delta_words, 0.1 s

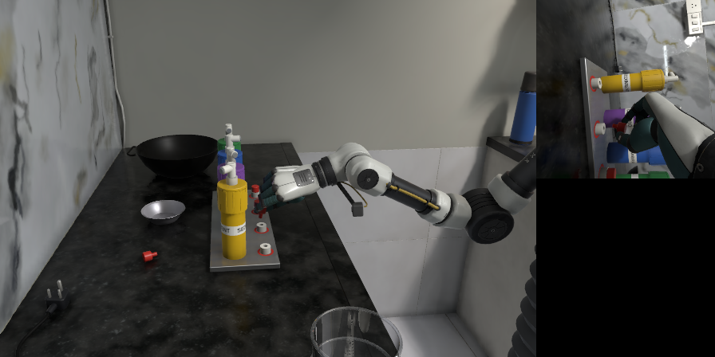R -10 431 896, -66 65 38, -67 -29 -68, 7, tips 15 32 124, 15 62 126, 7 45 66, -10 42 59, -22 40 54. Base. Camera 503, 0 37 93, 100 0 0

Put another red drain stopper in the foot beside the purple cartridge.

R down 9 tipaway 0 close 7t500504499i500495499m500500501r500500501l501500501 B500500500
